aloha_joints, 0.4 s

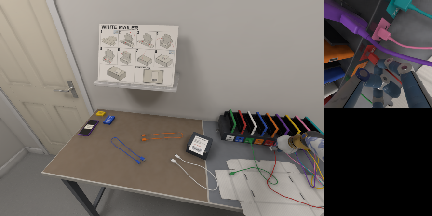R joints 64 69 55 63 138 -40 -21, 663 -377 51, 55 1 -84, -84 0 -55, 12, tips 0 28 100, 6 4 145, -6 4 145. Torso joints 532. Base. Camera 26 166 721, 79 13 -60, 17 -99 0
[1.120, 1.209, 0.966, 1.102, 2.415, -0.697, -0.365, 0.09, 0.000, 0.028, 0.100, 0.006, 0.004, 0.145, -0.006, 0.004, 0.145, 0.532, 0.000, 0.000, 0.000]

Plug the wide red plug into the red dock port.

[1.107, 1.216, 0.963, 1.088, 2.412, -0.696, -0.361, 0.00, 0.000, 0.028, 0.099, -0.001, 0.003, 0.142, 0.001, 0.002, 0.141, 0.532, 0.000, 0.000, 0.000]
